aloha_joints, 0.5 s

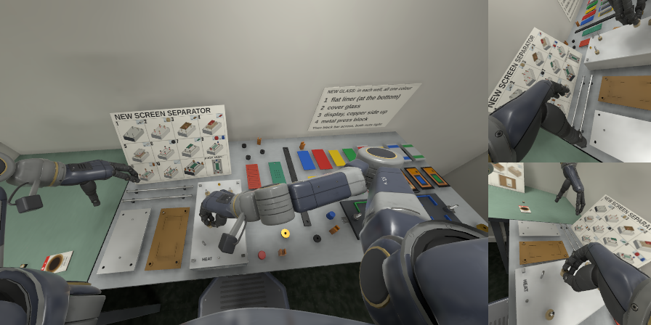R joints 29 70 -100 131 38 -61 65, 273 69 146, -12 26 -96, 66 74 12, 1, tips 15 41 123, 24 59 126, 6 55 124, -10 43 56, -22 42 51. L joints 87 58 -61 101 88 -95 -44, 391 360 173, 0 0 -100, -64 77 0, 96, tips 15 12 123, 21 -106 124, 4 -106 125, -13 -107 122, -28 -104 102. Torso joints 567. Base. Head -6 52. Camera 108 -6 622, 62 -6 -78, -10 -99 0
[1.527, 1.016, -1.072, 1.771, 1.543, -1.659, -0.765, 1.00, 0.015, 0.012, 0.123, 0.021, -0.106, 0.124, 0.004, -0.106, 0.125, -0.013, -0.107, 0.122, -0.028, -0.104, 0.102, 0.504, 1.219, -1.741, 2.295, 0.666, -1.061, 1.142, 0.01, 0.015, 0.041, 0.123, 0.024, 0.059, 0.126, 0.006, 0.055, 0.124, -0.010, 0.043, 0.056, -0.022, 0.042, 0.051, 0.567, 0.000, 0.000, 0.000, -0.101, 0.900]

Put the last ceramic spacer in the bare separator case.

[1.527, 1.016, -1.072, 1.771, 1.543, -1.659, -0.764, 1.00, 0.015, 0.012, 0.123, 0.021, -0.106, 0.124, 0.004, -0.106, 0.125, -0.013, -0.107, 0.122, -0.028, -0.104, 0.102, 0.371, 1.210, -1.771, 2.257, 0.689, -0.991, 1.074, 0.00, 0.016, 0.046, 0.122, 0.023, 0.053, 0.124, 0.006, 0.053, 0.124, -0.010, 0.044, 0.055, -0.021, 0.041, 0.051, 0.567, 0.000, 0.000, 0.000, -0.100, 0.900]
